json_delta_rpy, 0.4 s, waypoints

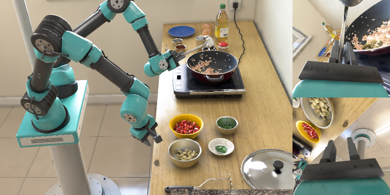R 502 -465 180, 25 24 -94, -67 -66 -34, 32. L 693 184 198, 82 57 4, 38 -50 -78, 15. Camera 535 -1554 1098, -2 83 -55, 100 -2 -8

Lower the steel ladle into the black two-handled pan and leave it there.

{"right": {"position": {"x": 0.0, "y": 0.1, "z": 0.1}}, "left": {"position": {"x": 5.6, "y": -4.2, "z": 25.4}, "rotation": {"roll": -18.8, "pitch": 19.2, "yaw": -7.4}, "grip": 0.00}}
